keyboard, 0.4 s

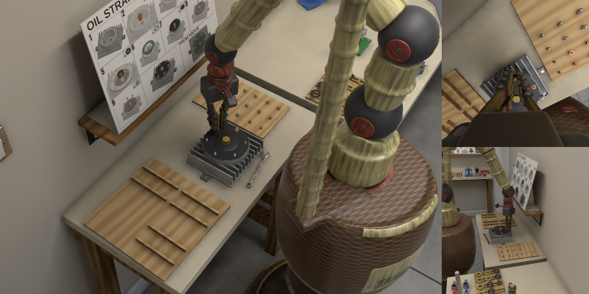R 27 1249 1130, 0 100 0, 91 0 42, 10. Camera 1329, 2 77 64, 100 -3 0

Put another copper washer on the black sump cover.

> r1 z15
